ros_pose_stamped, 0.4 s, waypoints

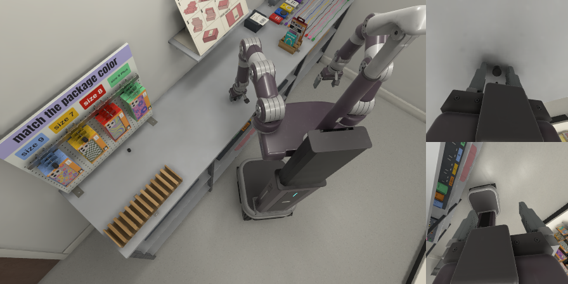R 345 -228 215, 0 0 -100, 0 -100 0, 94. L 434 242 11, 18 5 -98, 26 -97 0, 44. Base. Camera -502 507 1435, 41 -6 -91, -10 -99 2
right_pose: {position: {x: 0.3450, y: -0.2283, z: 0.2151}, orientation: {x: 1.000, y: 0.000, z: -0.001, w: 0.000}}
right_gripper: {position: 0.0940}
left_pose: {position: {x: 0.4339, y: 0.2418, z: 0.0110}, orientation: {x: -0.987, y: -0.130, z: -0.092, w: 0.013}}
left_gripper: {position: 0.0444}
base: {forward: 0.0000, left: 0.0000, turn_left: 0.000}

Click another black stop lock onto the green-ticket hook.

right_pose: {position: {x: 0.3449, y: -0.2281, z: 0.2151}, orientation: {x: 1.000, y: 0.000, z: -0.001, w: 0.001}}
left_pose: {position: {x: 0.4348, y: 0.2418, z: 0.0115}, orientation: {x: -0.987, y: -0.130, z: -0.092, w: 0.012}}
left_gripper: {position: 0.0044}
